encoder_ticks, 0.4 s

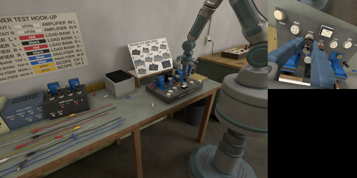R joints 2 28 129 0 22 13, 444 -13 119, 1 0 -100, 26 97 0, 26. Torso joints 253. Base. Camera 31 987 589, 62 -61 -49, -73 -69 -7
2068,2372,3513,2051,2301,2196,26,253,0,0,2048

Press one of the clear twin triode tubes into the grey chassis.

2070,2389,3513,2051,2285,2189,0,253,0,0,2048
